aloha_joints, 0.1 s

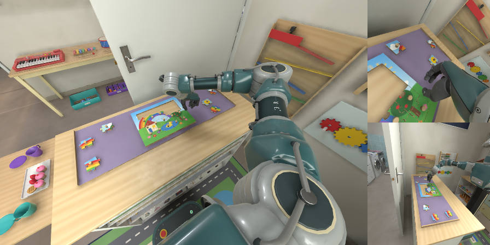R joints 89 57 -100 105 59 -104 128, 518 -321 58, -1 0 -100, 16 -99 -1, 20, tips 15 29 124, 24 64 125, 6 65 125, -10 40 66, -21 39 59. Torso joints 617. Base. Camera 118 -44 535, 53 -33 -78, -53 -85 0
[1.558, 0.994, -1.748, 1.830, 1.024, -1.809, 2.238, 0.21, 0.015, 0.029, 0.124, 0.024, 0.064, 0.125, 0.006, 0.065, 0.125, -0.010, 0.040, 0.066, -0.021, 0.039, 0.059, 0.617, 0.000, 0.000, 0.000]

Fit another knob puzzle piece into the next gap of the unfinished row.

[1.546, 1.105, -1.733, 1.828, 1.022, -1.818, 2.237, 0.21, 0.015, 0.029, 0.124, 0.024, 0.064, 0.125, 0.006, 0.065, 0.125, -0.010, 0.041, 0.065, -0.021, 0.039, 0.059, 0.617, 0.000, 0.000, 0.000]
